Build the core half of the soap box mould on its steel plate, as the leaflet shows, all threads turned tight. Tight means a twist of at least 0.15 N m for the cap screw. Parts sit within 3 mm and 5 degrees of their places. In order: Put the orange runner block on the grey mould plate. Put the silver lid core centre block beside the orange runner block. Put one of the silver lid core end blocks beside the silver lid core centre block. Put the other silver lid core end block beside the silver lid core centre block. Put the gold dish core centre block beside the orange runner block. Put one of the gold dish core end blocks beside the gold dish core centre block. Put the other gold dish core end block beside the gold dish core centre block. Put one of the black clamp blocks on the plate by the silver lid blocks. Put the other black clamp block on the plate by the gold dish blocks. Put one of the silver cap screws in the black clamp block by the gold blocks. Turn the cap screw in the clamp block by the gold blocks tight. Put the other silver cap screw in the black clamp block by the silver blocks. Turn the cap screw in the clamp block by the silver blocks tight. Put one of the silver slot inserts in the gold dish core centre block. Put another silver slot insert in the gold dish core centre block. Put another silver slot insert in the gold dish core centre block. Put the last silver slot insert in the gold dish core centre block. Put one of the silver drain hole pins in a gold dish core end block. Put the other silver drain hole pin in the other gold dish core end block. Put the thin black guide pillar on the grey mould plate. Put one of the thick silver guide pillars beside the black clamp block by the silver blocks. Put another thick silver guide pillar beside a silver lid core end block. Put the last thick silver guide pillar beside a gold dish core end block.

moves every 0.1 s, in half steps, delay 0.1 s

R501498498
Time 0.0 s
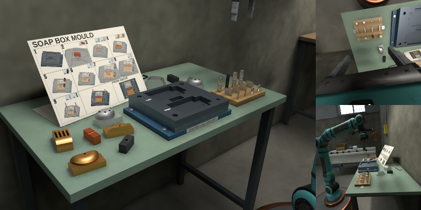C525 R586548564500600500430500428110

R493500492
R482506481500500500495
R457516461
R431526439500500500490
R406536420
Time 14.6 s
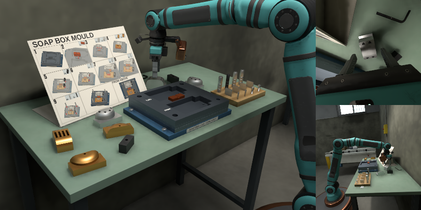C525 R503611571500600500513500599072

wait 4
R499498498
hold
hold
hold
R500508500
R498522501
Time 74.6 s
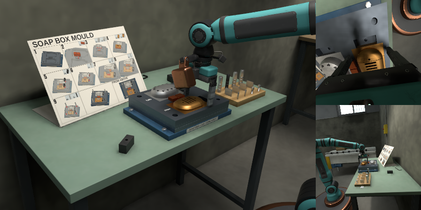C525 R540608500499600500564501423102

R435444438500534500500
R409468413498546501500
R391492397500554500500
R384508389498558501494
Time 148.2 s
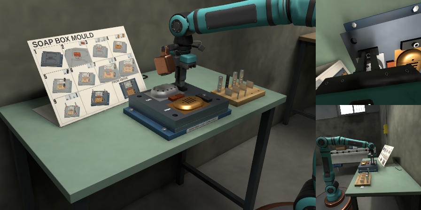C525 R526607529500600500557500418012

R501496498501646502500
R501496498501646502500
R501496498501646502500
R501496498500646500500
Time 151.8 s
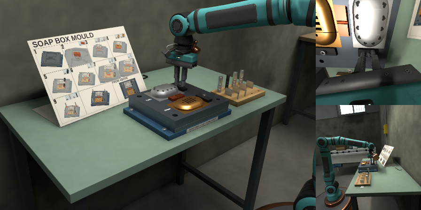C525 R526607529500600500412500547017

R502498499500354500500
R502498499502354499500
R502498499500354500500
R502498499500354500500
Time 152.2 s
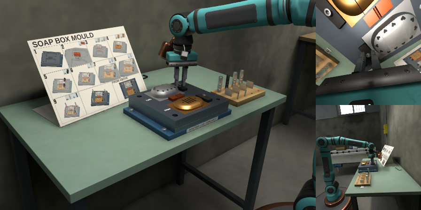C525 R526607529500600500406500466017

R502498499500354500500
R502498499501354502500
R502496499501354502500
R502496499500354500500
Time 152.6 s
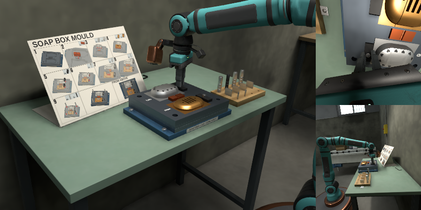C525 R526607529500600500462500407017

R502496499500354500500
R499498498500354500500
R500498500500354500500
R502498499500354500500
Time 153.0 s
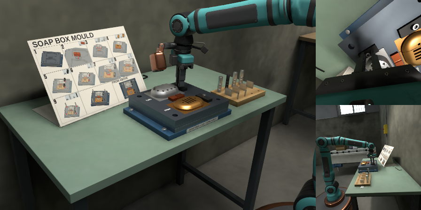C525 R526607529500600500543500410017

R502498499499354498500
R502498499499354498500
R501498498500354500500
R501498498500354500500
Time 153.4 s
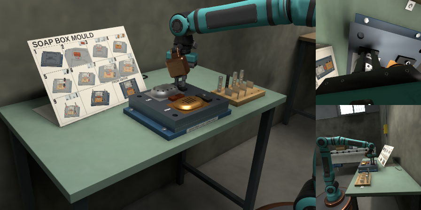C525 R526607529500600500596500471017

R502498499500354500500
R502498499502360499500
R500498500502400499500
R501498498502444499500
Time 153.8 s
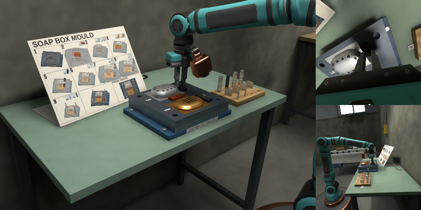C525 R526607529500600500587500550017

hold
R502498499500496500483
hold
hold
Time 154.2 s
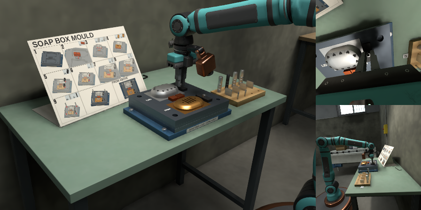C525 R526607529500600500578500563012

R499498498500500500500
R499498498500508500500
R499498498500546500500
R499498498500592500500
R499498498500626500500
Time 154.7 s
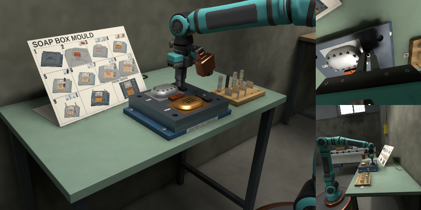C525 R526607529500600500582500558012

R499498498499642502500
R500496500499646502500
R500496500501648502500
R502496499501646502500
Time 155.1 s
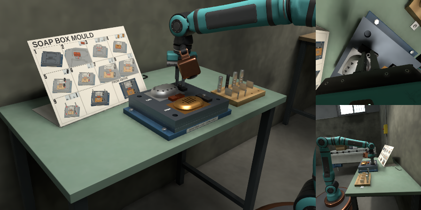C525 R526607529500600500599500487012

R501496498501646502500
R501496498501646502500
R501496498501646502500
R501496498501646502500
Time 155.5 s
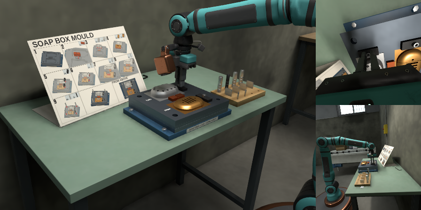C525 R526608529500600500557500418012

R501496498501646502500
R501496498501646502500
R501496498501646502500
R501496498500646500500
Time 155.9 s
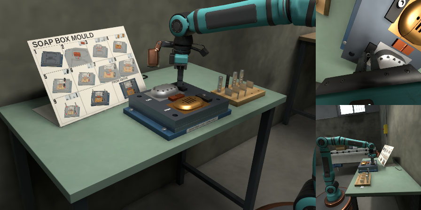C525 R526608530500600500477500403012

R501496498500646500500
R501496498500646500500
R501496498500646500500
R501496498500646500500
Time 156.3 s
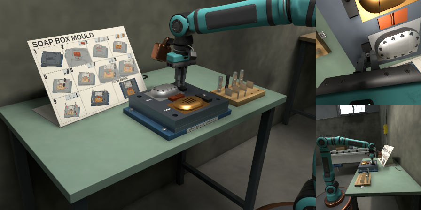C525 R526608530500600500412500452012

R501496498500646500500
R501496498500646500500
R501496496501646502500
R501496496501646502500
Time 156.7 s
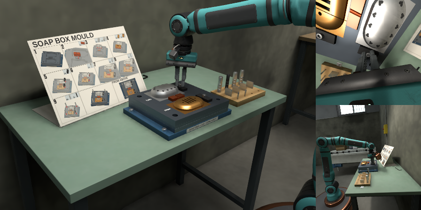C525 R526608530500600500405500533012

R499496496501646502500
R499496498498646501500
R499496498498646501500
R499496498498646501500
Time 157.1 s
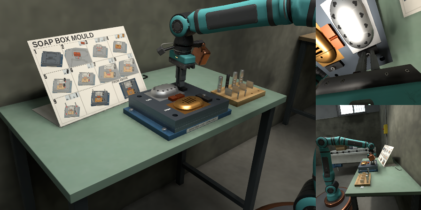C525 R526608530500600501461499592012

R499496498499638502500
R499496498499600502500
R499496498499556502500
hold
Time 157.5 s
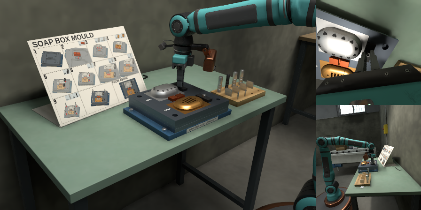C525 R526608529500600500536499593012

hold
hold
hold
R499494498500498500510
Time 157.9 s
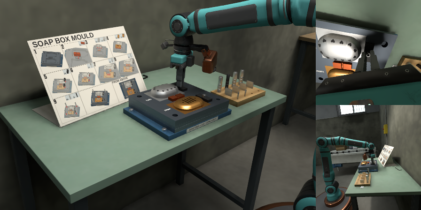C525 R526608529500600500545500589012

R499494498500498500505
hold
hold
R502498499500474500500
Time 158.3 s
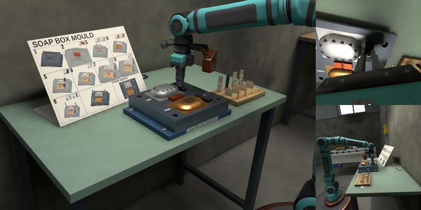C525 R526607529500600500544500590017

R502498499500430500500
R502498499500390500500
R501498498500366500500
R501498498500356500500
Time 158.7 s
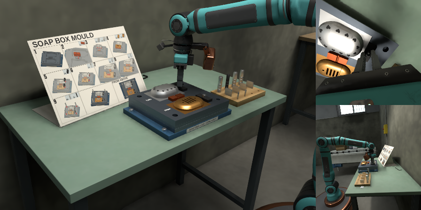C525 R526607529500600500506500600017

R501498498500354500500
R502498499500354500500
R502498499501354502500
R502498499501354502500
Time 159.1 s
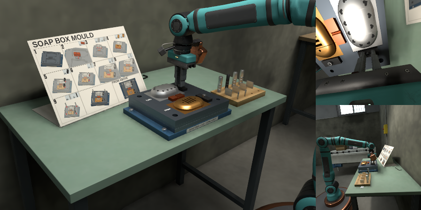C525 R526607529500600500431500572017

R502498499501354502500
R502498499502354499500
R502498499502354499500
R501498498500354500500
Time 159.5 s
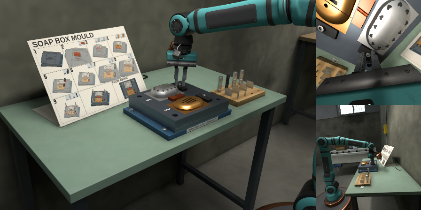C525 R526607529500600500400500497017

R501498498500354500500
R502498499500354500500
R502498499501354502500
R502498499500354500500
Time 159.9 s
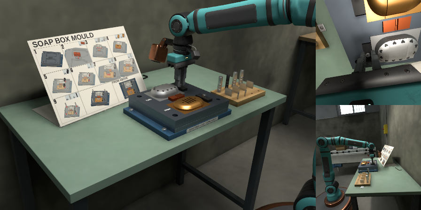C525 R526607529500600500435500424017

R502498499500354500500
R502498499500354500500
R502496499500354500500
R502496499500354500500
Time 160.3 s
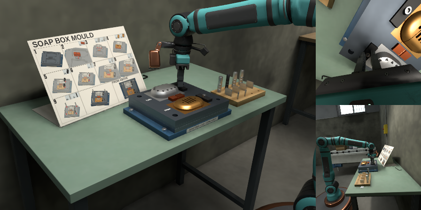C525 R526608529500600500513500401017

R502496499500354500500
R502498499500354500500
R502498499499354498500
R500498500499354498500
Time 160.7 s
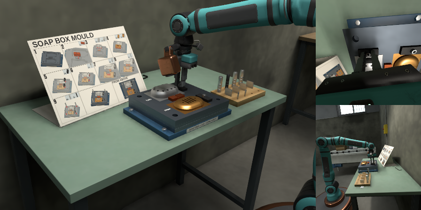C525 R526607529499600500582501443017

R499498498499354498500
R499498498500354500500
R501498498500354500500
R502498499500378500500
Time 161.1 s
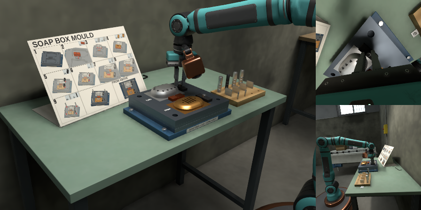C525 R526607529500600500597500523017

R502498499500422500500
hold
hold
R502498499502498499483
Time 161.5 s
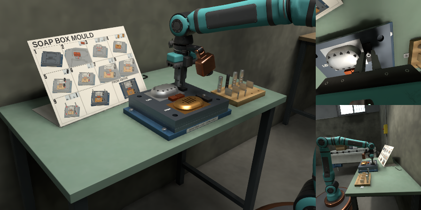C525 R526607529500600500578501562017

hold
hold
hold
R501498498500526500500
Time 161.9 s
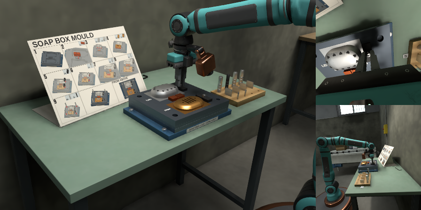C525 R526607530500600500578500563012

R501498498500570500500
R501498498500612500500
R501498498498634501500
R501498498499644502500
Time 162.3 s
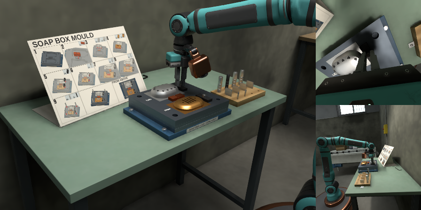C525 R526607530500600500596500527012

R501498498499646502500
R501498498501646502500
R501498498501646502500
R501498498501646502500
